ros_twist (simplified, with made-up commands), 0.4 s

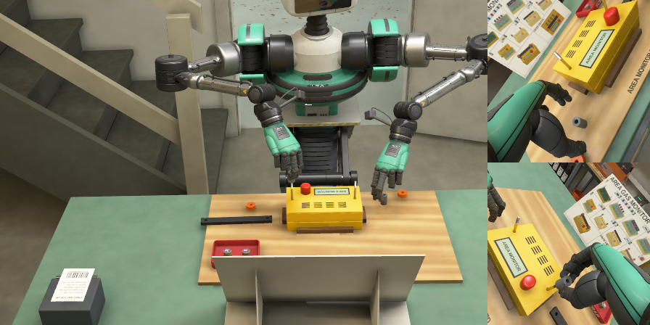R 536 -84 159, 2 3 -100, 87 50 3, 8, tips 15 33 124, 24 57 125, 6 56 125, -10 43 56, -22 42 51. L 476 170 63, 1 0 -100, -87 48 0, 72, tips 15 -3 124, 23 -89 126, 6 -90 125, -10 -40 66, -21 -39 60. Base. Camera 2077 -64 1151, -85 -8 -53, -6 100 -6

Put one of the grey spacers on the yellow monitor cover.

right_twist: {linear: {x: 0.003, y: -0.002, z: -0.010}, angular: {x: 0.00, y: 0.00, z: 0.00}}
right_gripper: {position: 0.000}
right_thumb: {thumb_x: 0.000, thumb_y: 0.000, thumb_z: 0.000}
right_index: {index_x: 0.000, index_y: 0.000, index_z: 0.000}
right_middle: {middle_x: 0.000, middle_y: 0.000, middle_z: 0.000}
right_ring: {ring_x: 0.000, ring_y: 0.000, ring_z: 0.000}
right_little: {little_x: 0.000, little_y: 0.000, little_z: 0.000}
left_twist: {linear: {x: 0.001, y: 0.000, z: -0.008}, angular: {x: 0.00, y: 0.00, z: 0.00}}
left_gripper: {position: 0.036}
left_thumb: {thumb_x: 0.000, thumb_y: -0.035, thumb_z: 0.000}
left_index: {index_x: 0.000, index_y: 0.037, index_z: 0.000}
left_middle: {middle_x: 0.000, middle_y: 0.039, middle_z: 0.000}
left_ring: {ring_x: 0.000, ring_y: 0.000, ring_z: 0.000}
left_little: {little_x: 0.000, little_y: 0.000, little_z: 0.000}
cmd_vel: {linear: {x: 0.000, y: 0.000}, angular: {z: 0.000}}
